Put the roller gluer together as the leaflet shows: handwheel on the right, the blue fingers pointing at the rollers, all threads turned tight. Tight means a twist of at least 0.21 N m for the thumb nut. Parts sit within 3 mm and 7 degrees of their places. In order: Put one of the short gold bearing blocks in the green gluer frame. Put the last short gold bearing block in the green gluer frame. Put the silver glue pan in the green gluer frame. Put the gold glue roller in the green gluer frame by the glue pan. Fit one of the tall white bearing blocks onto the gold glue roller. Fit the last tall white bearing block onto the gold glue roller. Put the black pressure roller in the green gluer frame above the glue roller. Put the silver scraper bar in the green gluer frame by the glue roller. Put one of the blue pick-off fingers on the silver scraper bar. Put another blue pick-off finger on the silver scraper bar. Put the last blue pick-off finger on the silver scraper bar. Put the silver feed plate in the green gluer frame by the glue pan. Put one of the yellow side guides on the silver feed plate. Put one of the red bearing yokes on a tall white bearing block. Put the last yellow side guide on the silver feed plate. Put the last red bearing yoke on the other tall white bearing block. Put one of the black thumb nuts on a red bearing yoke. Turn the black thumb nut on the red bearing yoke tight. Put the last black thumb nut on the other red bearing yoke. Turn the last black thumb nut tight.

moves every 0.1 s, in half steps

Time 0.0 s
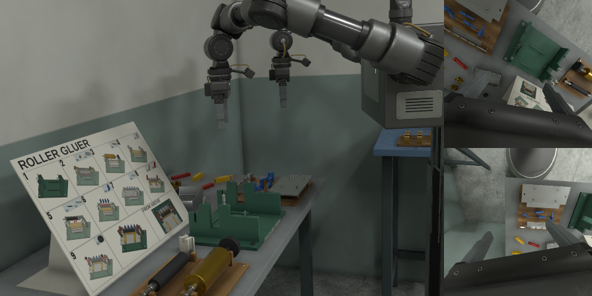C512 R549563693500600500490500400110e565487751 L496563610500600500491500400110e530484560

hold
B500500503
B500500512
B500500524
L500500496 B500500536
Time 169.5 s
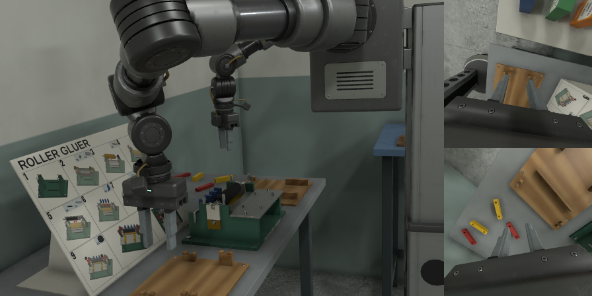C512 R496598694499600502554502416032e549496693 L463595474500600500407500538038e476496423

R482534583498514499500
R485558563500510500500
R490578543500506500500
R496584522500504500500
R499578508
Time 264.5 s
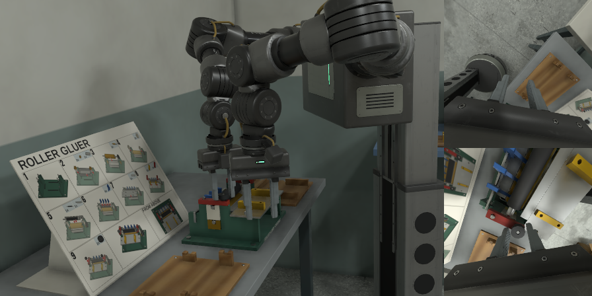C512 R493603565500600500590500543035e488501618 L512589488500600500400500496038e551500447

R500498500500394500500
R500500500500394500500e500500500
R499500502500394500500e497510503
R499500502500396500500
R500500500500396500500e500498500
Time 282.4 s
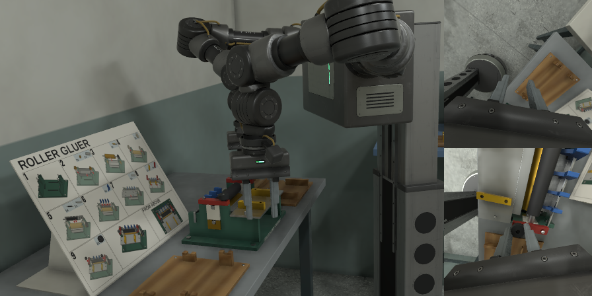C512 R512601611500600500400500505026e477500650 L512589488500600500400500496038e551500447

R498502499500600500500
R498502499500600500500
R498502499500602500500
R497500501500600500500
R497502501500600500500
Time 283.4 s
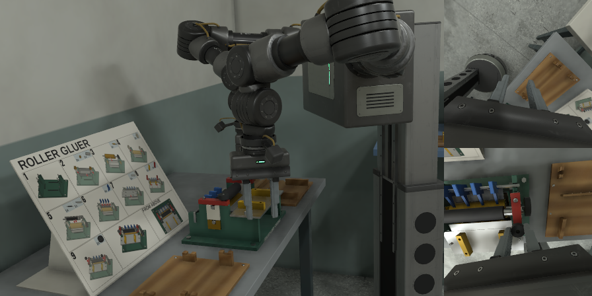C512 R512601611500600500532500595026e477502651 L512589488500600500400500496038e551500447

R497502503500600500500
R497502503502600501500
R497502503502602501500
R497500503502600501500
R497502503502600501500
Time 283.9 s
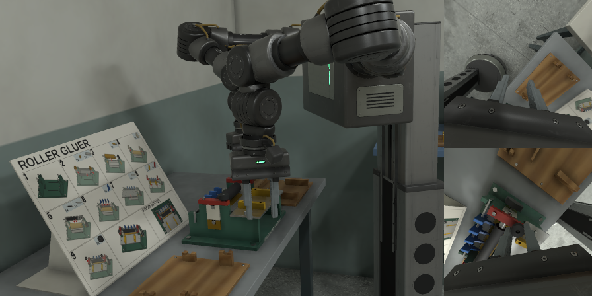C512 R512601611500600500595500532026e477503651 L512589488500600500400500496038e551500447

R497502503502600501500
R499502504502600501500
R499502504500600500500
R499500504500594500500
R499500504502558501500
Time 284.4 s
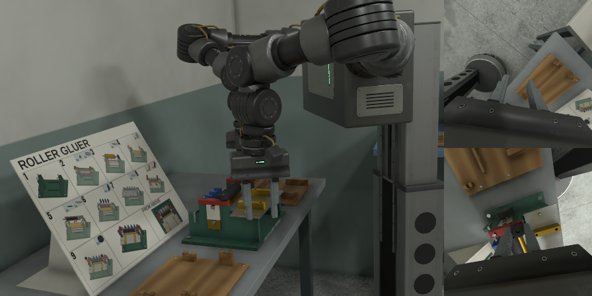C512 R512601611500600500586500448026e477504652 L512589488500600500400500496038e551500447

R499500504502522501500
hold
hold
R499500504500500500510
R499500504500500500509
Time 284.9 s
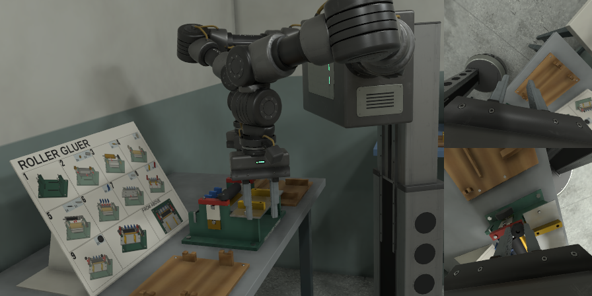C512 R512602611500600500583500444026e477504652 L512589488500600500400500496038e551500447

hold
hold
R500500500500492500500
R501500498500452500500e502494494
R503500499500410500500
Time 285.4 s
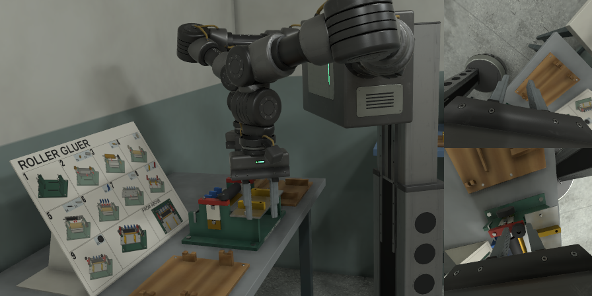C512 R512602611500600500594500465035e477504652 L512589488500600500400500496038e551500447

R502500501500390500500
R500500500500386500500
R499500502500386500500
R499500502500386500500e501494498
R500500500500384500500
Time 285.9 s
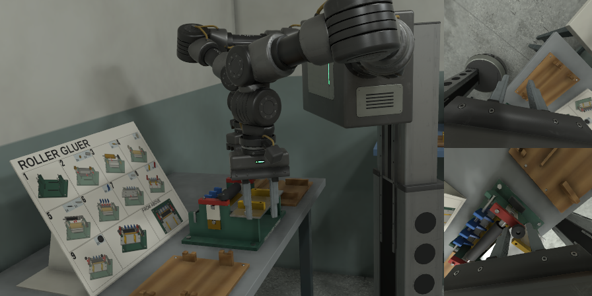C512 R512602612500600500576500565035e477504652 L512589488500600500400500496038e551500447

R500500500500386500500
R500500500500388500500
R500500500500386500500
R500500500500388500500e501500496
R500500500500386500500
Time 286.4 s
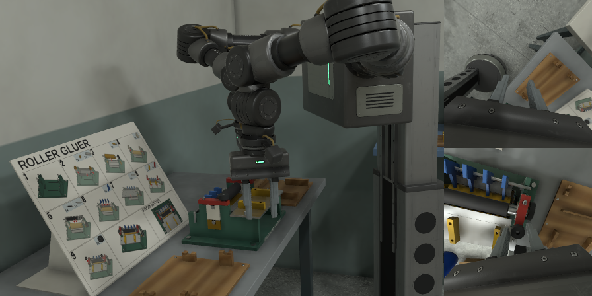C512 R512602611500600500482500598035e477505652 L512589488500600500400500496038e551500447

R500500500500386500500
R502500501500386500500e501500498
R502500501500386500500
R500498500500386500500
R500500500498386499500e501498503
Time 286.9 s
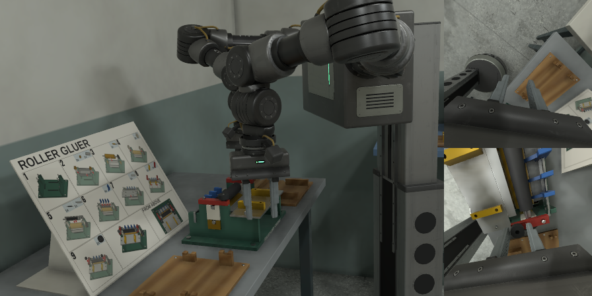C512 R512602611499600500405499532035e477505652 L512589488500600500400500496038e551500447

R500500500499386497500
R499500502500386500500
R500500500500386500500
R500500500500384500500
R500500500500386500500e500498500
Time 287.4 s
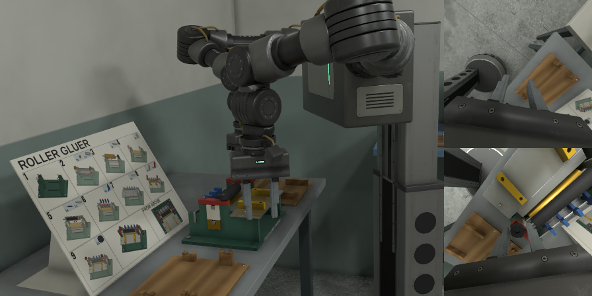C512 R512602611500600500419500442035e477505652 L512589488500600500400500496038e551500447

R502500501500386500500
R502500501500388500500
R500500500500388500500
R500500500500394500481e501498498
R500500500500434500500
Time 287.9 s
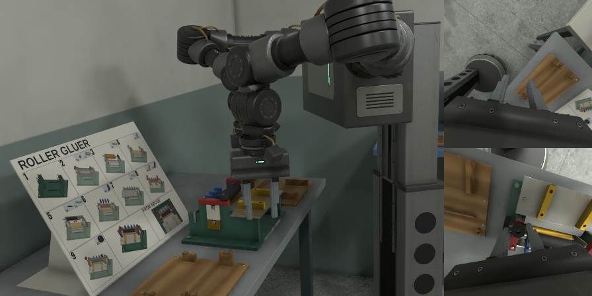C512 R512602611500600500516500401031e477505652 L512589488500600500400500496038e551500447

R500498500500476500500
hold
R499498502500508500500
R499498502500548500500
R499498502500590500500
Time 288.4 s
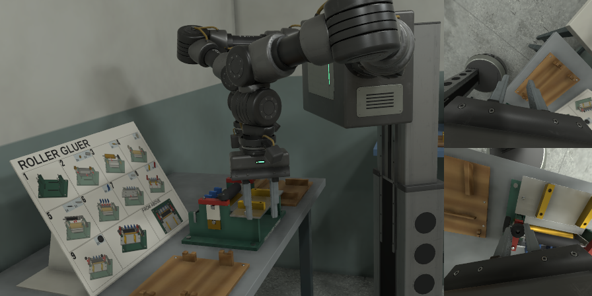C512 R512602611500600500497500400025e477505652 L512589488500600500400500496038e551500447

R499498502500612500500
R499498502500614500500e500492500
R500498500500616500500
R500498500500614500500
R500498500500616500500
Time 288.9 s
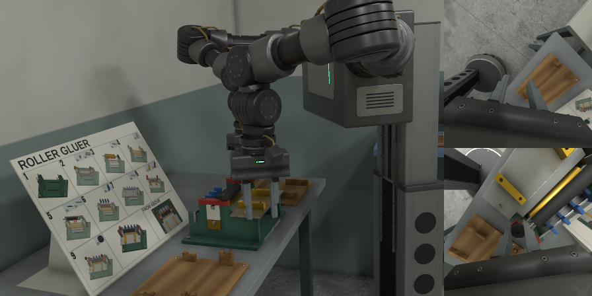C512 R512602611500600500417500445025e477505652 L512589488500600500400500496038e551500447

R500498500500616500500
R498498499500614500500e500490500
R498498499500614500500
R498498499500614500500
R498498499500614500500
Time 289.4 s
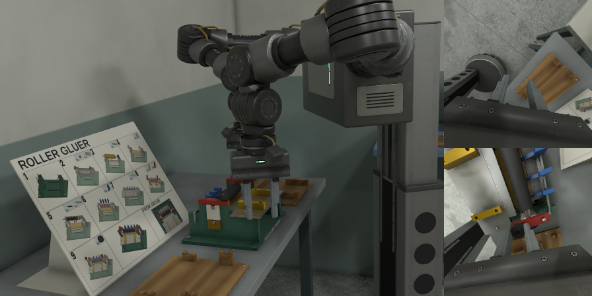C512 R512602611500600500417500556025e477505652 L512589488500600500400500496038e551500447

R497498501500614500500
R497498501500614500500e504492495
R497498501502616501500
R497498501502616501500
R497498501502614501500
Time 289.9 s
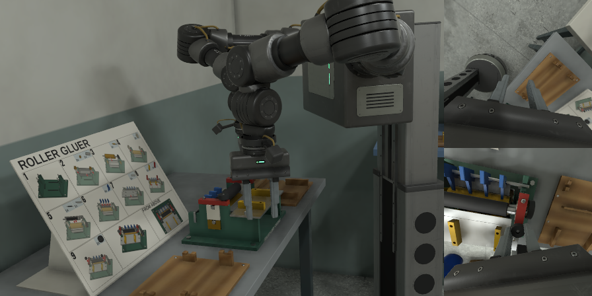C512 R512602611500600500508500600025e477505652 L512589488500600500400500496038e551500447

R497498501502614501500
R497498501502616501500e501494496
R497498503502616501500
R497498503502614501500
R497498503502614501500
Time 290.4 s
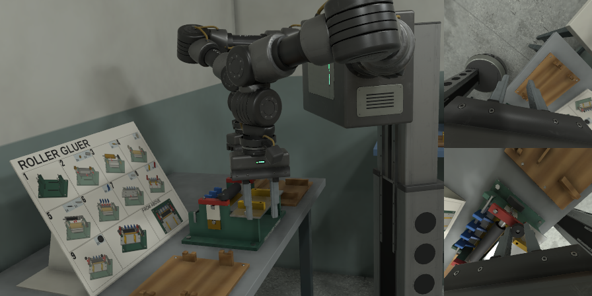C512 R512602611500600500591500541025e477505652 L512589488500600500400500496038e551500447

R497498503502616501500e501492496
R499498504502614501500
R499498504502614501500
R499496504502606501500
R499496504500566500500
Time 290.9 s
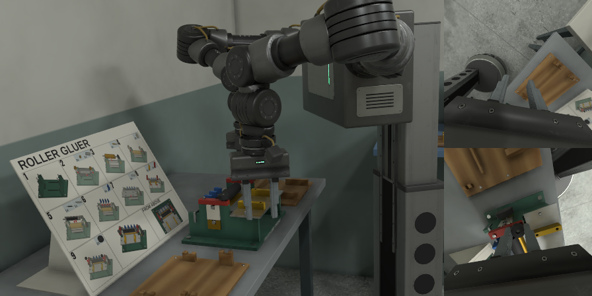C512 R512602611500600500584500445025e477505652 L512589488500600500400500496038e551500447

R499496504500524500500
hold
hold
R499500502500500500500
hold
hold
hold
R500500500500500500500
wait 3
R500500500500500500510
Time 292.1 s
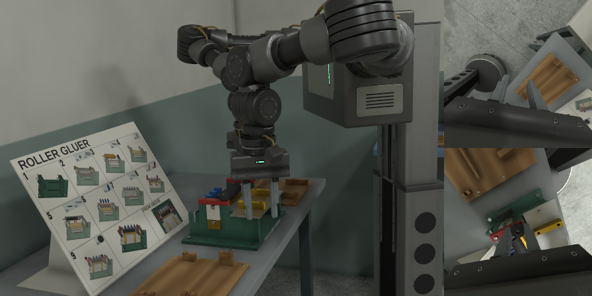C512 R512602611500600500581500441025e477505652 L512589488500600500400500496038e551500447

R500500500500500500509
hold
hold
hold
R499498502500470500500
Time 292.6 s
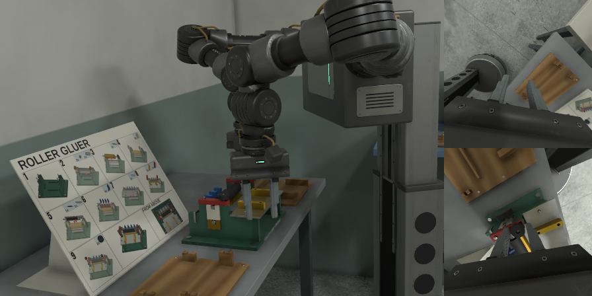C512 R512602611500600500582500443034e477505652 L512589488500600500400500496038e551500447

R501498503502424501500
R501498503502394501500
R500498500501386498500e499496502
R500500500501386498500
R499500502500386500500
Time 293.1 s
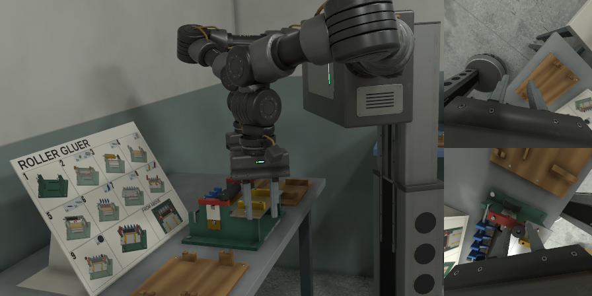C512 R512602611500600501593500537034e477505652 L512589488500600500400500496038e551500447

R500500500500388500500
R500500500500388500500e501498498
R500500500500388500500
R500500500500386500500
R500500500498386499500
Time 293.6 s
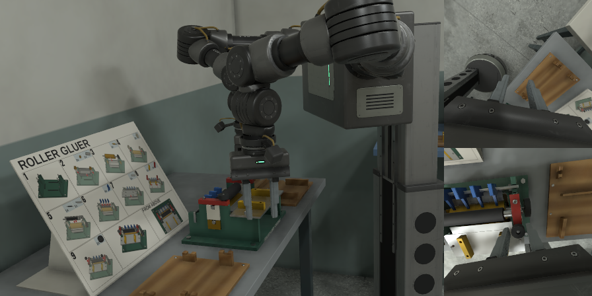C512 R512602611500600500515500599034e477505652 L512589488500600500400500496038e551501447

R502500501498384499500e499496504
R501500503500386500500
R500500500500386500500
R500500500500388500500
R500500500500386500500
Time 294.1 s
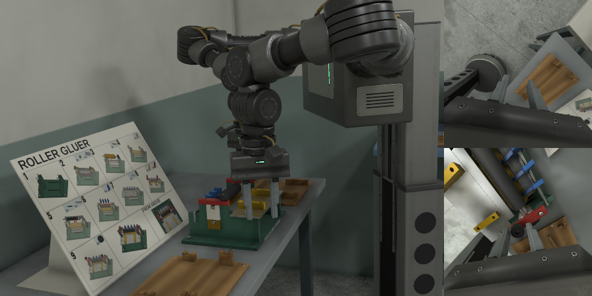C512 R512602611500600500421500561034e476506652 L512589488500600500400500496038e551500447

R500500500500386500500e501498498
R500500500500388500500
R500498500500386500500
R500500500500386500500
R500500500500386500500e500500500
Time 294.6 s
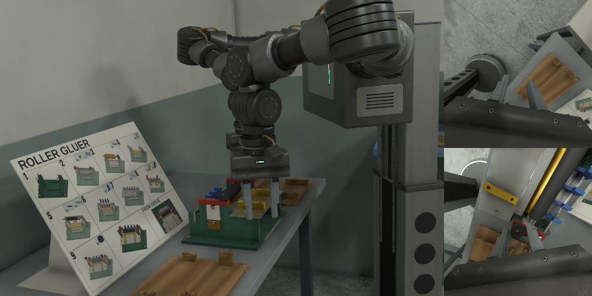C512 R512602611500600500408500462034e476506652 L512589488500600500400500496038e551500447

R500500500500386500500
R500500500500384500500
R500500500501388498500e499498502
R499500502501388498500
R499500502500386500481
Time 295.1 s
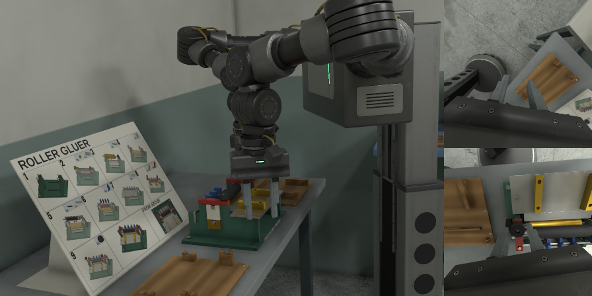C512 R512602611500600500488500401034e476506653 L512589488500600500400500496038e551500447

R502500501500416500500
R500500500500460500500
R500500500
hold
R499500502500530500500
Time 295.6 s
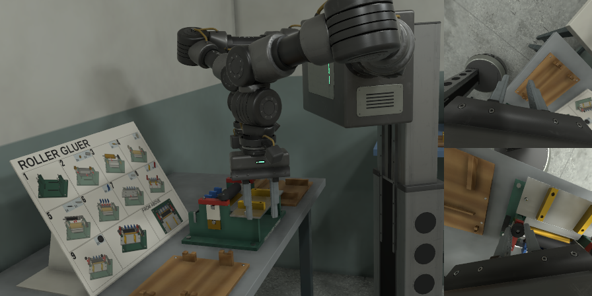C512 R512602611500600500514500401026e476507653 L512589488500600500400500496038e551500447

R499500502500576500500e500492500
R499500502500604500500
R499500502500614500500
R499500502500616500500
R500500500500614500500
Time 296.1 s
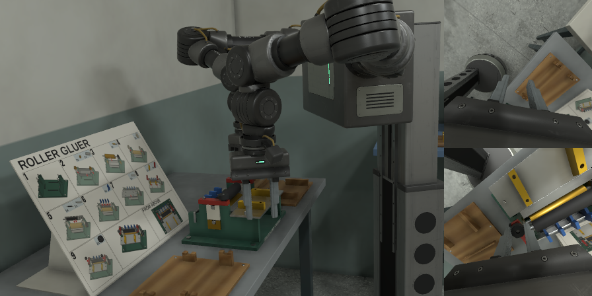C512 R512602611500600500426500433025e476506653 L512589488500600500400500496038e551500447

R500500500500614500500e502494494
R500500500500612500500
R498500499500614500500
R498500499500614500500
R498500499500612500500
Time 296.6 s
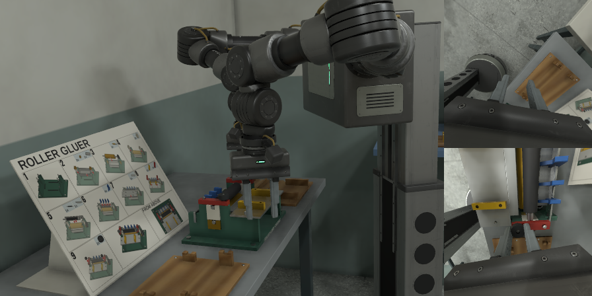C512 R512602611500600500405500531025e476506653 L512589488500600500400500496038e551500447

R497500501500614500500e501492498
R497500501500614500500
R497500501502616501500
R497500501502614501500
R497498501500612500500
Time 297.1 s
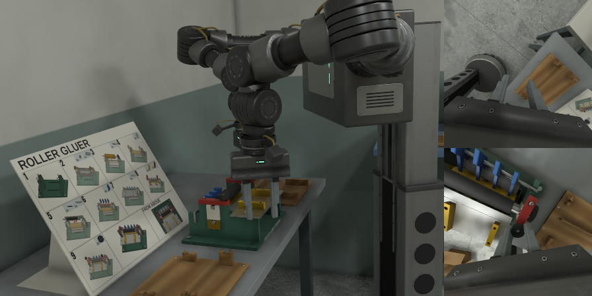C512 R512602611500600500481500598025e476506652 L512589488500600500400500496038e551500447

R497498501502612501500
R497498501502614501500e503492493
R497498501502614501500
R497498501502612501500
R497498503502612501500
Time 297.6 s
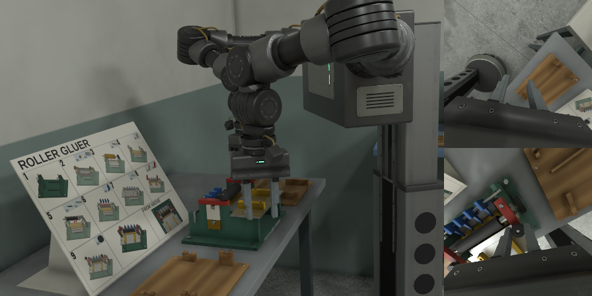C512 R512602611500600500575500566025e477506652 L512589488500600500400500496038e551500447

R497498503502614501500e501494498
R497498503502614501500
R497498503502614501500
R499498504502616501500e501494498
R499498504502612501500
